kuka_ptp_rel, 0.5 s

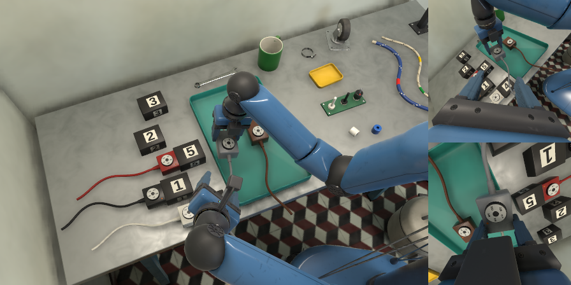R joints 57 13 105 6 -110 -130, 337 -575 113, 15 -5 -99, 95 -25 16, 55. L joints -46 53 48 45 -86 76, 435 -382 252, -37 -64 -67, -55 73 -40, 68. Torso joints 703. Camera 555 -101 1033, -17 -44 -88, -93 37 0

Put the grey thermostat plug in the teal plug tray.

R: PTP_REL {A1 3.84, A2 3.09, A3 -14.41, A4 -6.75, A5 7.27, A6 -15.17}
R: GRIP(44.8)
L: PTP_REL {A1 0.09, A2 -0.23, A3 0.33, A4 0.43, A5 -0.17, A6 -0.46}
